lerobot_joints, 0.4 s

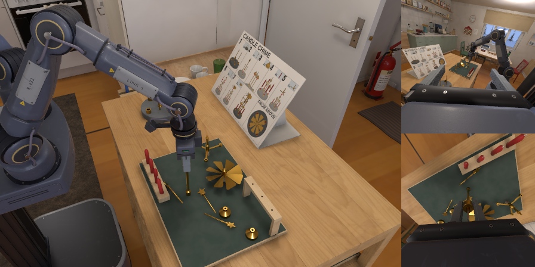R joints -20 37 -57 88 13 58 -14, 476 -420 155, 0 -1 -100, 34 94 -1, 23. L joints -41 -33 -68 101 37 93 92, 286 294 459, 36 -93 -9, -92 -37 12, 110. Torso joints 577. Base. Camera 259 -1010 827, 30 68 -66, 91 -42 -1
{"right_j1.pos": -19.6, "right_j2.pos": 37.2, "right_j3.pos": -56.6, "right_j4.pos": 88.4, "right_j5.pos": 12.9, "right_j6.pos": 58.1, "right_j7.pos": -13.5, "right_grip.pos": 21, "left_j1.pos": -41.3, "left_j2.pos": -33.0, "left_j3.pos": -68.2, "left_j4.pos": 100.7, "left_j5.pos": 37.3, "left_j6.pos": 92.8, "left_j7.pos": 91.6, "left_grip.pos": 100, "t1.pos": 576.7, "forward.pos": 0.0, "left.pos": 0.0, "turn_left.pos": 0.0}

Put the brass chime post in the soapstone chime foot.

{"right_j1.pos": -25.5, "right_j2.pos": 34.0, "right_j3.pos": -58.6, "right_j4.pos": 86.8, "right_j5.pos": 10.0, "right_j6.pos": 63.5, "right_j7.pos": -15.6, "right_grip.pos": 19, "left_j1.pos": -41.4, "left_j2.pos": -32.9, "left_j3.pos": -68.2, "left_j4.pos": 100.6, "left_j5.pos": 37.3, "left_j6.pos": 92.9, "left_j7.pos": 91.6, "left_grip.pos": 100, "t1.pos": 576.3, "forward.pos": 0.0, "left.pos": 0.2, "turn_left.pos": 0.0}
